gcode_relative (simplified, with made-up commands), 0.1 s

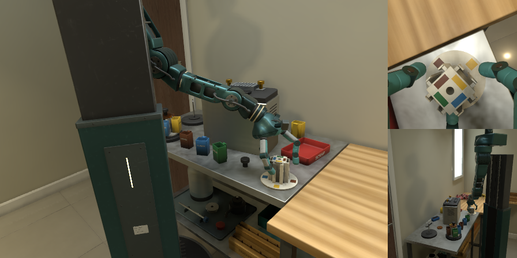R -201 -448 58, -35 -18 -92, 25 93 -27, 79, tips 0 -48 152, 42 24 153, -41 24 153. Base. Camera -878 -137 470, 93 -9 -36, -12 -99 -9

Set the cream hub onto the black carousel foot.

G91 G1 X0.0 Y0.0 Z0.0 A0.0 B0.0 C0.0 S69.6
M100 (thumb) 0.0 6.0 0.0
M100 (index) -5.0 -2.0 0.0
M100 (middle) 5.0 -2.0 0.0
